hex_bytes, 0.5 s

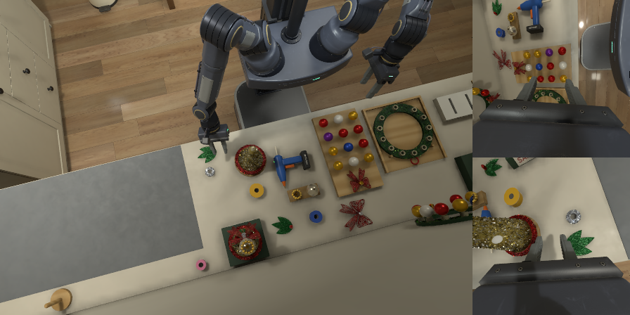R -70 1123 293, 19 86 -47, -98 19 -6, 35. L 455 921 467, -15 94 -31, -7 30 95, 58. Base. Camera 2039, 0 97 23, 100 0 0

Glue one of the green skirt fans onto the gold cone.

6F489572C4CE7DCAEAADAC3455EAFC7644D888E791800800800
